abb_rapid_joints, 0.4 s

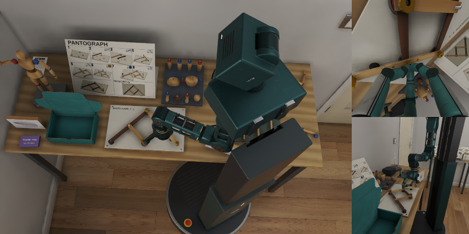R joints -39 -10 106 8 -101 59, 319 133 863, 48 -16 -86, 81 -28 51, 0, tips 0 -4 151, 7 4 154, -8 4 153. Torso joints 812. Base. Camera -245 355 2328, 36 -19 -92, -48 -88 0
MoveAbsJ [-38.8,-9.8,105.8,8.4,-100.9,59.2], vmax, fine, tool0;
g_MoveTo 0.0;
Set_thumb [0.0,-3.6,151.0];
Set_index [7.5,4.3,154.3];
Set_middle [-7.6,4.4,153.3];
Set_torso [812.3];
Set_base [0.0,0.0,0.0];

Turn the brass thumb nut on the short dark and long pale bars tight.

MoveAbsJ [-39.0,-1.7,96.4,9.6,-90.4,112.5], vmax, fine, tool0;
Set_thumb [0.0,4.2,147.5];
Set_index [-8.4,-4.6,144.8];
Set_middle [6.5,-3.7,145.1];
